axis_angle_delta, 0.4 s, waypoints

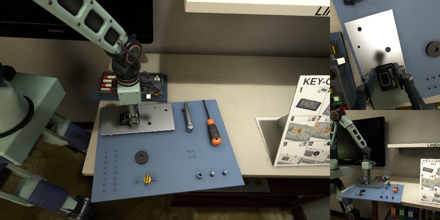R 354 137 47, 0 0 -100, 27 -96 0, 45. Base. Camera 506 -229 613, -7 59 -81, 99 16 3

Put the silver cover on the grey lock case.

position: -0.7 1.2 2.4; rotation: -0.02 0.06 -1.00 0.8; gripper: 3.6
